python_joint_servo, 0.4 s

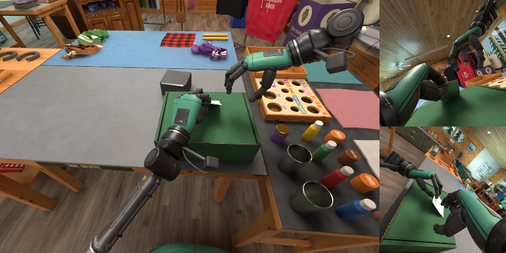R joints 97 55 -85 96 126 -56 -47, 521 -97 195, 1 26 -97, 20 95 26, 54, tips 15 12 124, 21 81 125, 4 81 125, -12 82 122, -28 84 109. L joints 4 12 -32 125 -45 -23 61, 510 -2 161, 80 -40 -45, -50 -2 -87, 0, tips 15 -43 123, 21 -53 125, 4 -53 124, -12 -50 120, -28 -53 109. Torso joints 222. Base. Head 6 40. Camera 149 8 469, 65 7 -75, 10 -100 -1
right.servo_j([1.686, 0.953, -1.476, 1.675, 2.203, -0.969, -0.820])
right.gripper.move(0.054)
right.move_thumb(0.015, 0.012, 0.124)
right.move_index(0.021, 0.081, 0.125)
right.move_middle(0.004, 0.081, 0.125)
right.move_ring(-0.012, 0.082, 0.122)
right.move_little(-0.028, 0.084, 0.109)
left.servo_j([0.069, 0.216, -0.554, 2.179, -0.787, -0.400, 1.063])
left.gripper.move(0.000)
left.move_thumb(0.015, -0.043, 0.123)
left.move_index(0.021, -0.053, 0.125)
left.move_middle(0.004, -0.053, 0.124)
left.move_ring(-0.012, -0.050, 0.120)
left.move_little(-0.028, -0.053, 0.109)
torso.move(0.222)
base.move(0.000, 0.000, 0.000)
head.move(0.097, 0.701)

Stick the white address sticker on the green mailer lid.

right.servo_j([1.763, 0.800, -1.531, 1.563, 2.133, -1.071, -0.723])
right.move_middle(0.004, 0.082, 0.125)
right.move_ring(-0.013, 0.082, 0.122)
right.move_little(-0.028, 0.085, 0.109)
left.servo_j([0.015, 0.209, -0.551, 2.184, -0.865, -0.367, 1.112])
left.move_thumb(0.017, -0.054, 0.119)
left.move_index(0.020, -0.042, 0.120)
left.move_middle(0.005, -0.047, 0.120)
